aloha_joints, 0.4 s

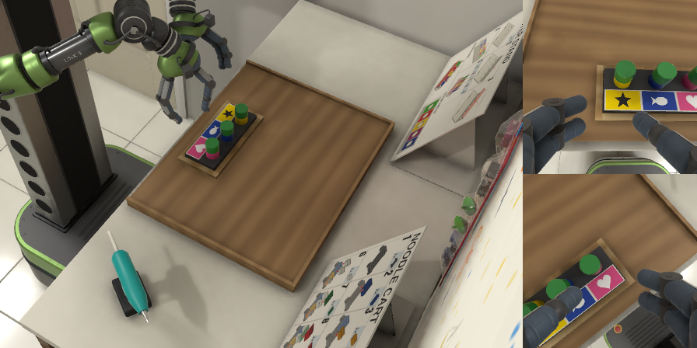R joints -46 -15 128 -12 -69 160, 383 -17 163, 35 -23 -91, -54 -84 0, 50, tips 0 -34 145, 12 33 147, -12 33 147. L joints 0 -40 133 48 -66 60, 347 140 135, 64 -5 -77, -8 -100 0, 42, tips 0 30 146, 12 -29 147, -12 -29 147. Torso joints 697. Base. Camera 962 -787 1201, -28 54 -80, 87 50 3
[0.005, -0.706, 2.319, 0.846, -1.145, 1.051, 0.33, 0.000, 0.030, 0.146, 0.012, -0.029, 0.147, -0.012, -0.029, 0.147, -0.808, -0.261, 2.232, -0.209, -1.201, 2.791, 0.40, 0.000, -0.034, 0.145, 0.012, 0.033, 0.147, -0.012, 0.033, 0.147, 0.697, 0.000, 0.000, 0.000]

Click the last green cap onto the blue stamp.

done
